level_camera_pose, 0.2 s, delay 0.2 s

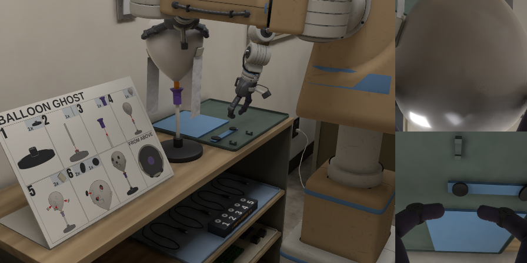R 134 498 1451, -25 95 17, -56 0 -83, 36, tips 0 -27 130, 0 26 130. L -61 201 1289, -18 51 84, -98 0 -21, 126, tips 0 91 135, 0 -88 137. Base. Camera 560, 0 36 93, 100 0 0
R534625613475595517444500417036t500500500i500500500 L485550572482551584402500479126t500500500i500500500 B500500500

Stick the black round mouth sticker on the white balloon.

R531632615474595517444500417035t500501500 Lt500496502i500504502
